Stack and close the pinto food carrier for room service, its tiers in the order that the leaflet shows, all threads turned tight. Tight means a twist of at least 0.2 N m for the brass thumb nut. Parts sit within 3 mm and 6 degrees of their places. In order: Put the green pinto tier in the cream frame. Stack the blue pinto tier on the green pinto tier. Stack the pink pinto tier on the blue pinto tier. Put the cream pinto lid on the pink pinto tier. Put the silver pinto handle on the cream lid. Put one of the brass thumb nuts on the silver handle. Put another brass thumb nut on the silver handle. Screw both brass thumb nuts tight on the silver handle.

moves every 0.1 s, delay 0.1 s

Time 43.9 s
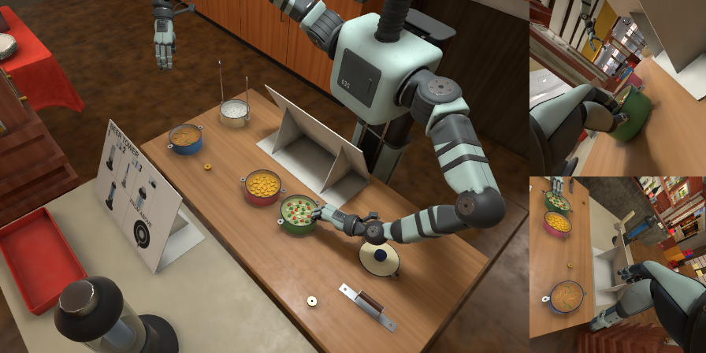C551 R427658503500600500498500400081t513490603i518589604m503590605r489590602e494603543 L548734400457585530570553453000t515464603i515453605m503456604r489456602e618650354

Lm501508496
Lt499474486r501504499
Li500519491
Lt498474486
hold
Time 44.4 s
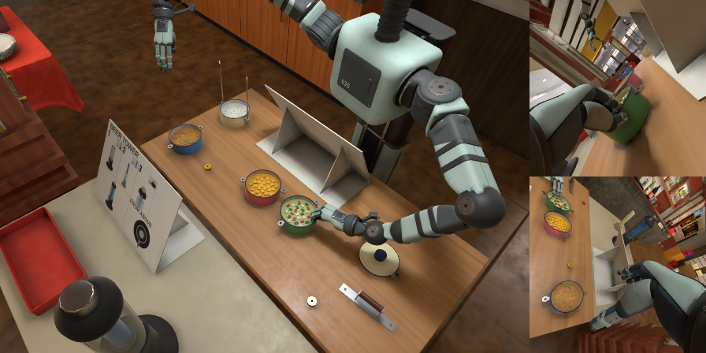C551 R427658503500600500498500400081t513490603i518589604m503590605r489590602e494603543 L548734399457585530570553453000t516464603i517453605m502457604r489456602e618650354

hold
hold
hold
L501495501
L501488501
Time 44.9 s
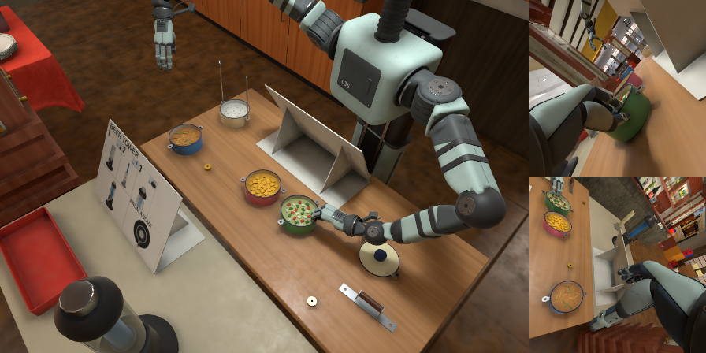C551 R427658503500600500498500400081t513490603i518589604m503590605r489590602e494603543 L548734399457585530571553453000t516465603i518453605m502457604r489456603e619649354

L500480500
L501477500
L501480500
L501486501
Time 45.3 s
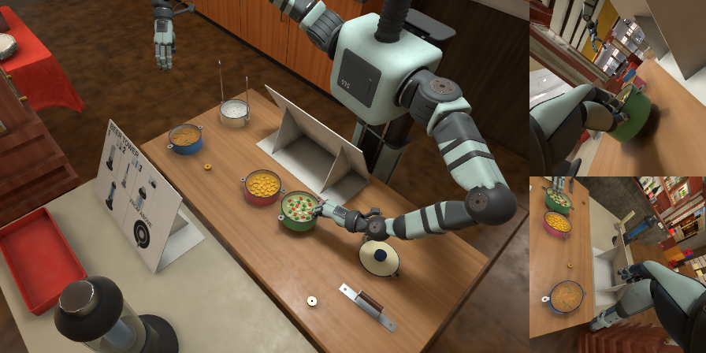C551 R427658503500600500498500400081t513490603i518589604m503590605r489590602e494603543 L548726399457585530571553453000t516465604i518453605m502457605r489456603e624644353

hold
L501498500
hold
hold
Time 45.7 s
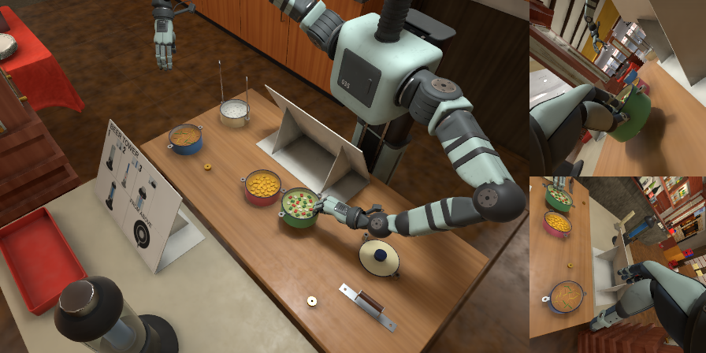C551 R427658503500600500498500400081t513490603i518589604m503590605r489590602e494603543 L548724400457585530571553453000t516465604i518453605m502457605r489456603e625643354

L501490500e510498502
L500480502
L494468509500504501500
L488460516500509501500
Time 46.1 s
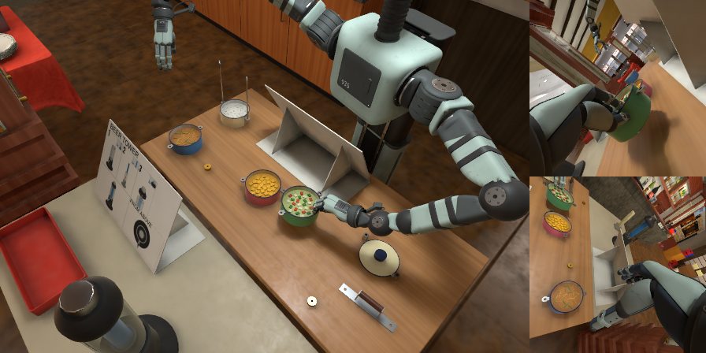C551 R427658503500600500498500400081t513490603i518589604m503590605r489590602e494603543 L548718400457585531570553452000t516465604i518453605m502457605r489456603e629640354

L482458521500513501500
L478459525500515501500
L476458527500515501500
L478459527500515500500
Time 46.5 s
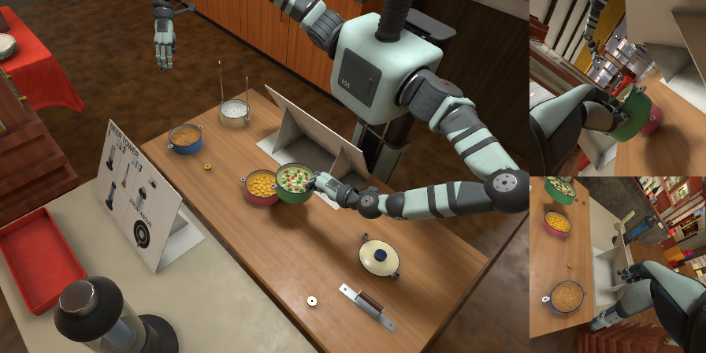C551 R427658503500600500498500400081t513490603i518589604m503590605r489590602e494603543 L539701410463585538559553439000t516465604i518453605m502457605r489456603e620631353

L478458528501516501500
L478459526501515501500
L478458526500515501500
L477458527500515501500
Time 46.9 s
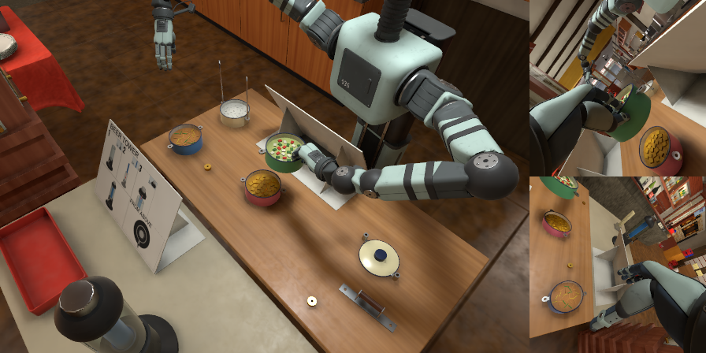C551 R427658503500600500498500400081t513490603i518589604m503590605r489590602e494603543 L529683422474585546543553427000t516465604i518453605m502457605r489456603e603619355

L477459527500515501500
L477459526501515501500e463486514
L478459526501515501500e464488516
L478458526500515501500e462490519
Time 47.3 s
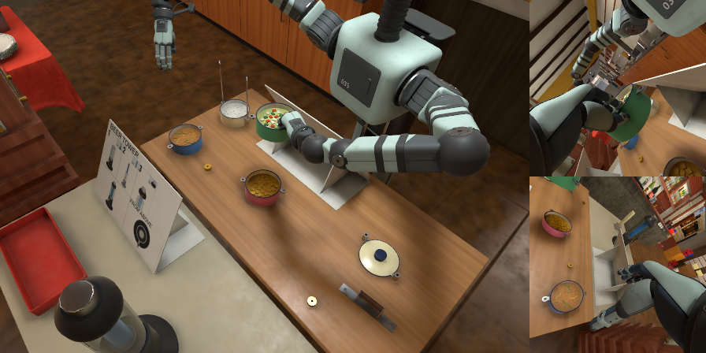C551 R427659503500600500498500400081t513490603i518589604m503590605r489590602e494603543 L518665435485585551525553419000t516465604i518453605m502457605r489456603e587611362

L478459526500515501500
L478460526501514501500
L481464524501513501500
L484470519501511501500
